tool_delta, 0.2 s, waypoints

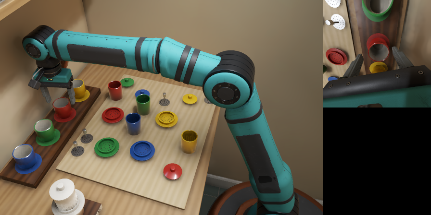R -353 668 745, 0 100 0, -100 0 8, 76. Camera 768, 0 69 73, 100 0 0

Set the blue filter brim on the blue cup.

R517463477
